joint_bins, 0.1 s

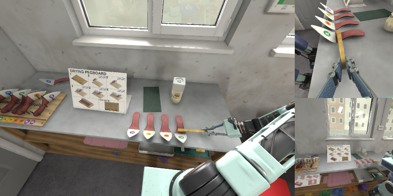R joints 56 68 6 88 30 68 9, 384 -193 31, 9 77 -63, 98 3 18, 13. Torso joints 408. Base. Head 6 49. Camera -2 143 762, 66 7 -75, 10 -99 0

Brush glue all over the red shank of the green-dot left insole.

129 130 127 123 127 131 128 17 128 128 128 128 128 128
